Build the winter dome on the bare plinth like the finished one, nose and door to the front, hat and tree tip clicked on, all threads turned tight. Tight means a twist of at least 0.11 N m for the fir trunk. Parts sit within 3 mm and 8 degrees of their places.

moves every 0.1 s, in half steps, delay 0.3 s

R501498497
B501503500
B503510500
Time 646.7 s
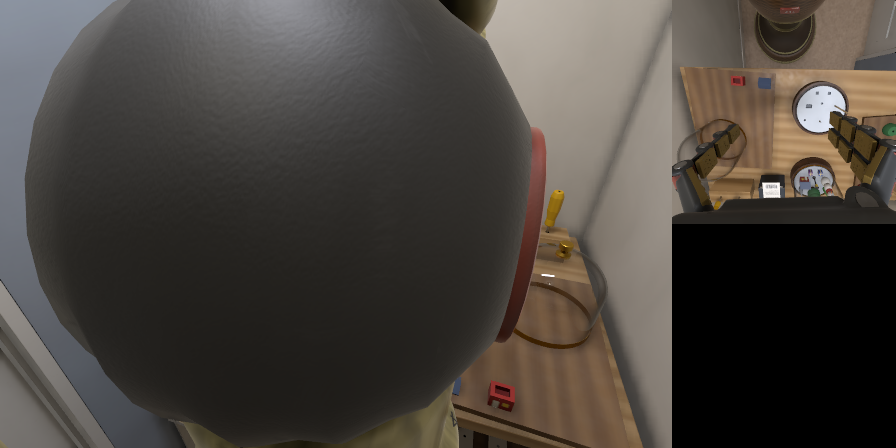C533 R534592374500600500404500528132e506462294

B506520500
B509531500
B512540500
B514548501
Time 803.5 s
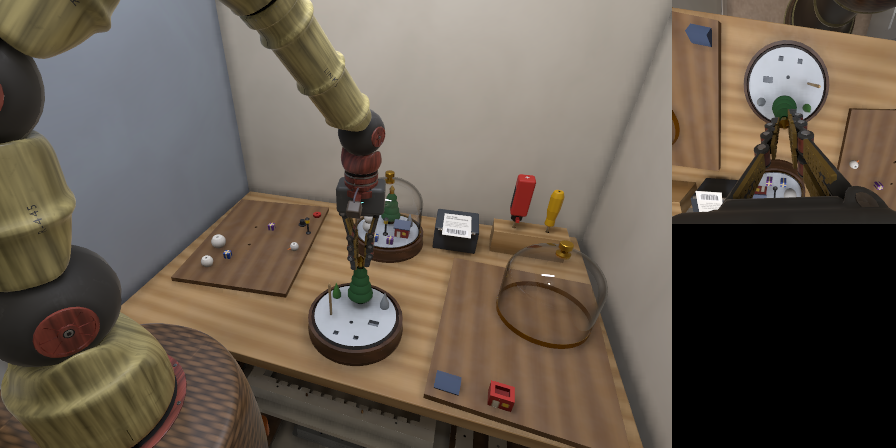C533 R509624408500600500402500517013e458481356

hold
hold
hold
R497520497
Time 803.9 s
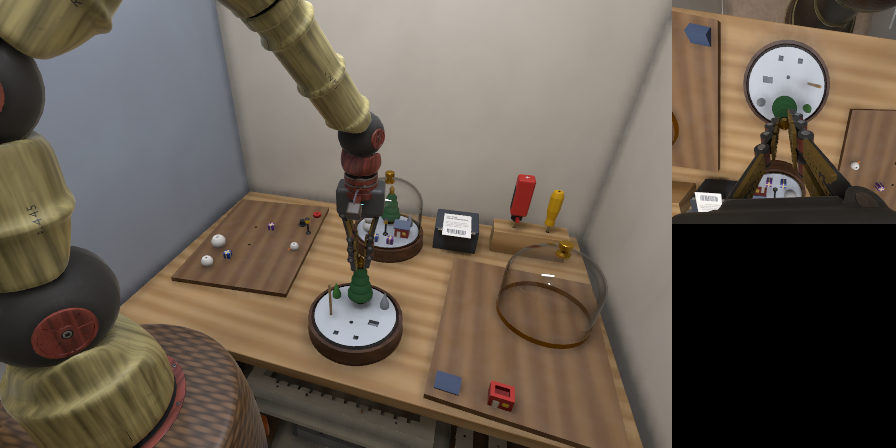C533 R509625408500600500402500517013e458482357

R497526497
R496524495
hold
hold
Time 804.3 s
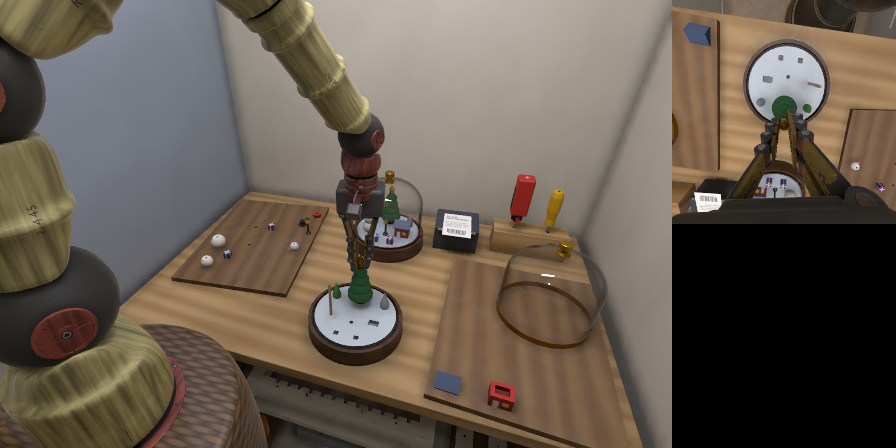C533 R509626408500600500402500517013e459482357

R498512495
R498506495
R498500495
R498496495
R498494495
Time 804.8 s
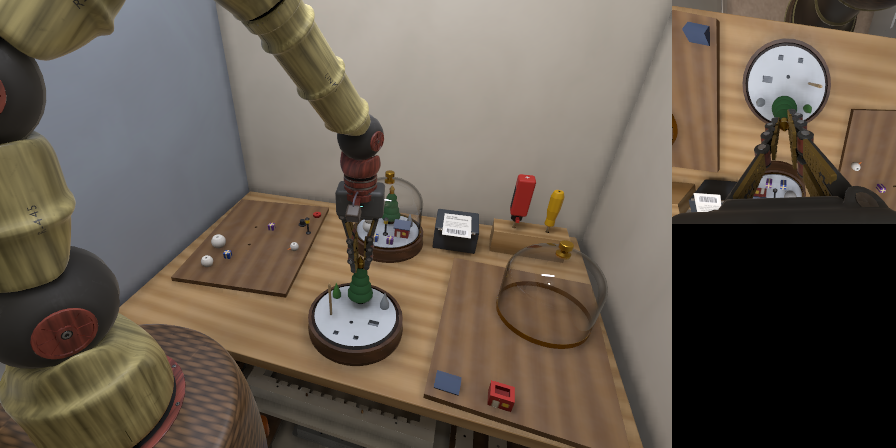C533 R509626408500600500402500517013e458482357

hold
hold
R497496493
R498498490
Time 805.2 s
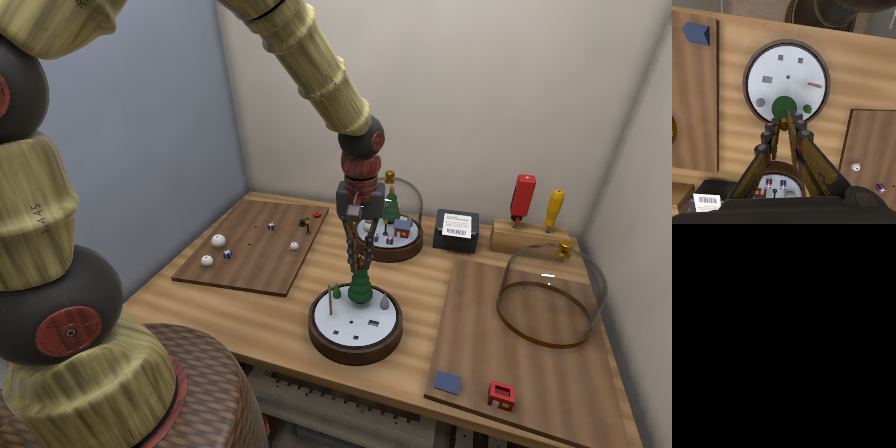C533 R509626408500600500402500517013e458482357

hold
hold
R498498490498500501510
hold
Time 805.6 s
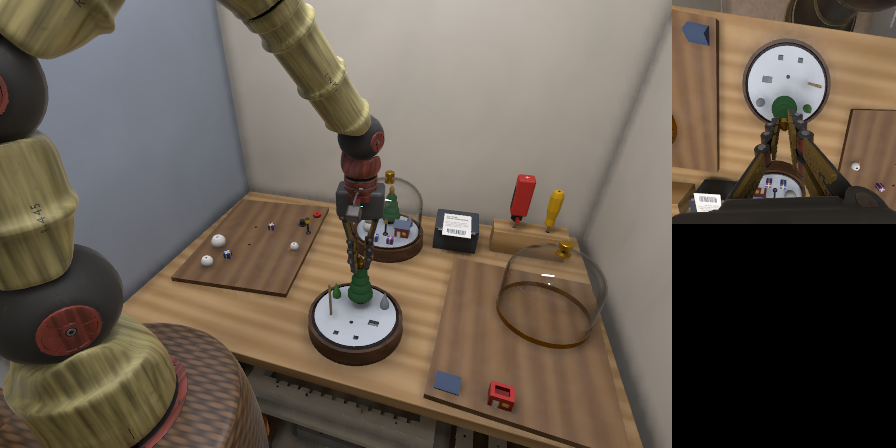C533 R509626408500600501402500517013e458482356

hold
hold
hold
hold
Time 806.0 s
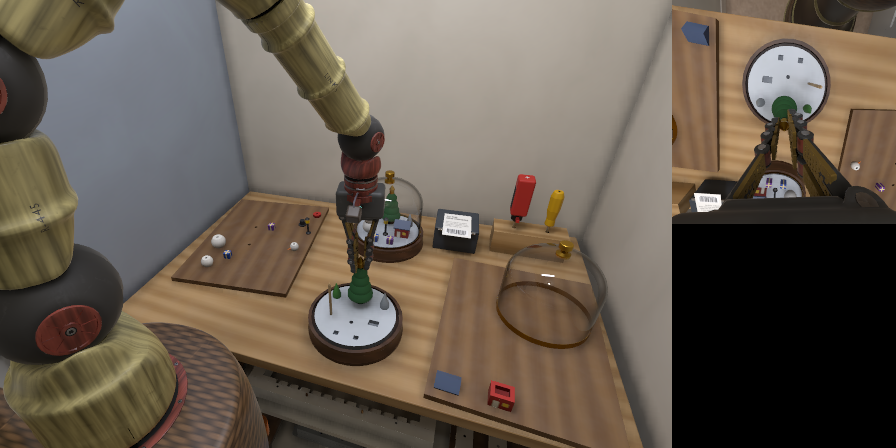C533 R509626408500600501402500518013e458481356

hold
hold
hold
R497496499
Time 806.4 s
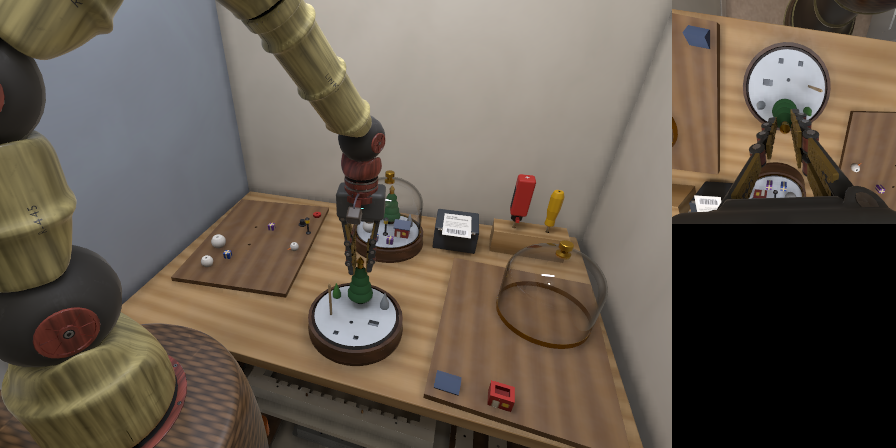C533 R509626407500600500402500518023e458482356

hold
R497494499
R497482499
R496466500
R484446507
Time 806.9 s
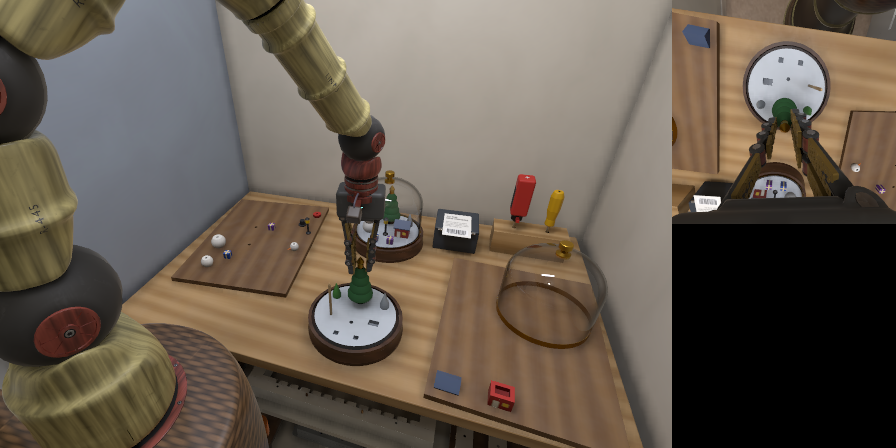C533 R509626407500600500402500518023e458482356

R467432519500500500508
R443442535
R422464546
R409488552500502500500
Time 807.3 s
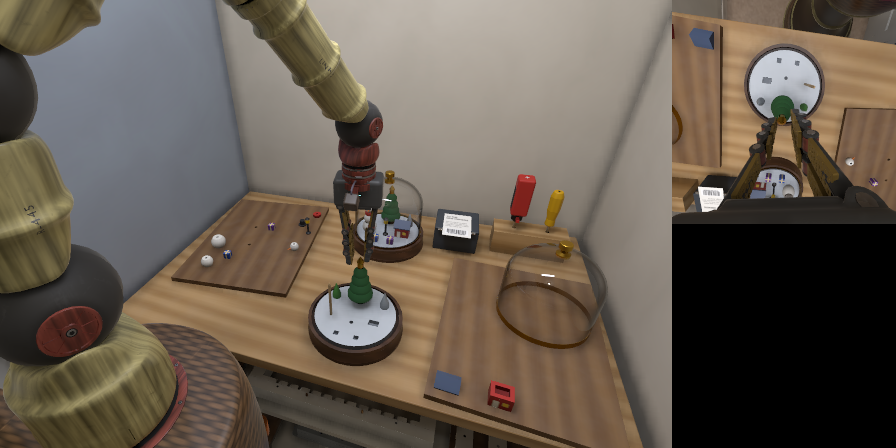C533 R506616409500600500402500518023e452477353

R407504556500504500500
R408516553
R409522552
R411524551501502502500
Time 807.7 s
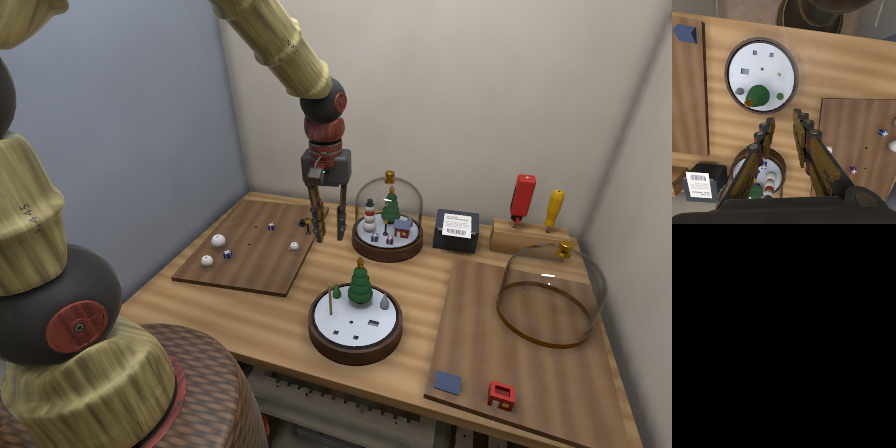C533 R488612420501600500402501519031e444475355

R411524551
R412526553
R410526554503502501500
R410526554
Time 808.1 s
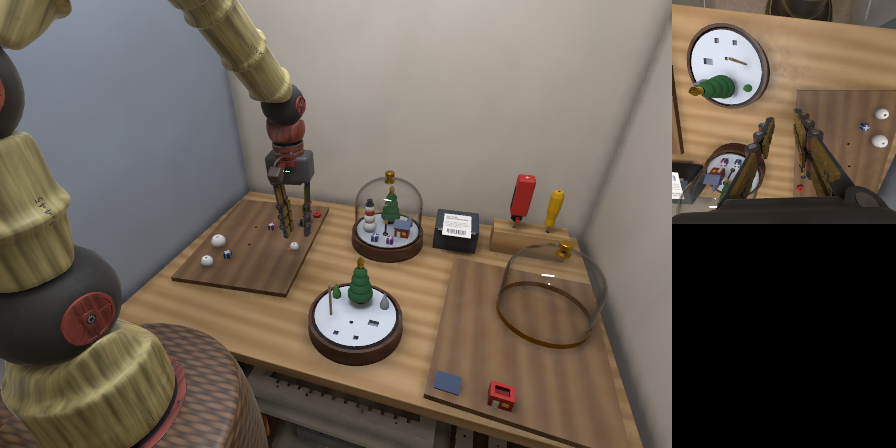C533 R469617432501600499402501520031e439477362

R411526551502502504500
R411526551502502504500
R413528551501502502500
R416530552
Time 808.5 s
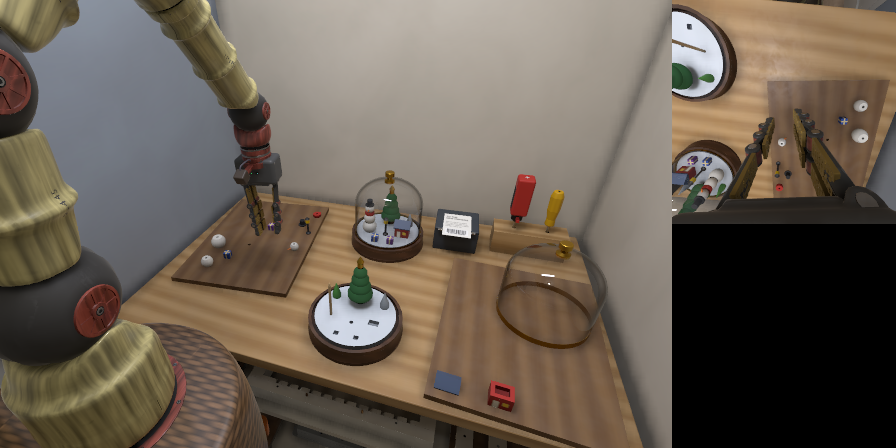C533 R452622442501600499402501521031e434480368

R416536552503502501500
R420546547
R427556542501502502500
R442566533
